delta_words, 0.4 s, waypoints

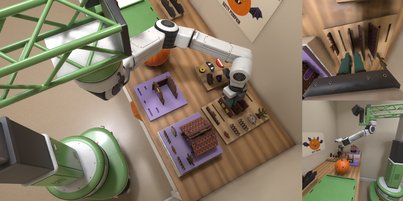R 371 958 370, 12 97 -22, 87 0 49, 15. Base. Camera 1076, 0 93 37, 100 0 0

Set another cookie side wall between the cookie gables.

R right 5 down 33 near 8 tipaway 0 B500500500
